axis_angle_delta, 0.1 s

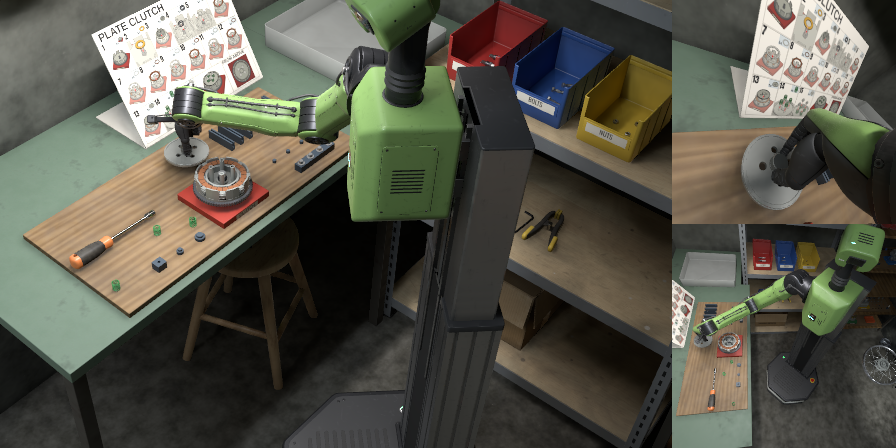R 461 -505 909, 0 0 -100, 5 -100 0, 11, tips 15 27 125, 15 63 126, 6 44 66, -10 41 58. Base. Camera 297 1258 2317, -8 -72 -69, -100 8 4

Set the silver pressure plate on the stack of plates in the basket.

position: 0.0 0.1 1.6; rotation: -0.39 0.06 -0.92 1.1; gripper: 0.0; thumb: 0.2 1.8 -0.5; index: 0.3 -1.7 -0.5; middle: 0.0 0.0 -0.2; ring: 0.0 0.1 -0.1
base: 0.0 0.0 0.0
